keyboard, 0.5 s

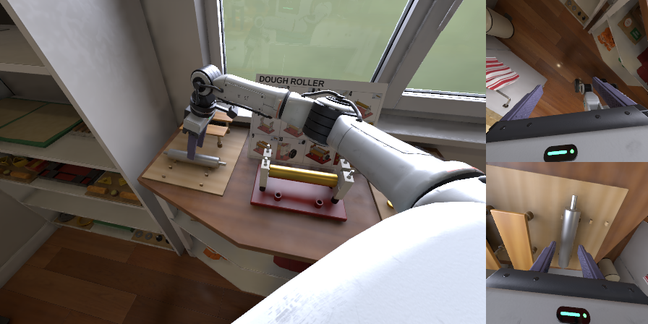R -166 427 488, -30 95 8, -26 0 -96, 56. L -439 300 0, 0 100 0, 80 0 61, 128. Head -30 45. Camera 1363, 0 71 71, 100 0 0

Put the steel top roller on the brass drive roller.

R> a13 f41 w4
